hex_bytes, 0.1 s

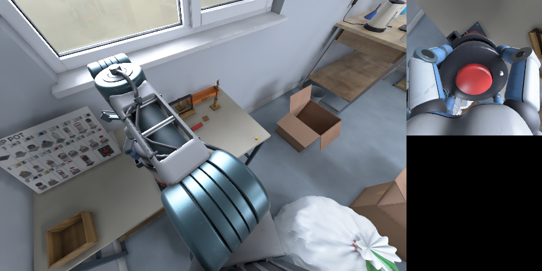R -168 438 249, 1 100 0, 74 0 67, 124, tips 0 -72 158, 71 0 158, 0 72 158, -71 0 158. Base. Camera 784, 0 84 54, 100 0 0

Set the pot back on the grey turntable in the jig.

80180A81980080080050C800800800800800800800800800800800800800800800
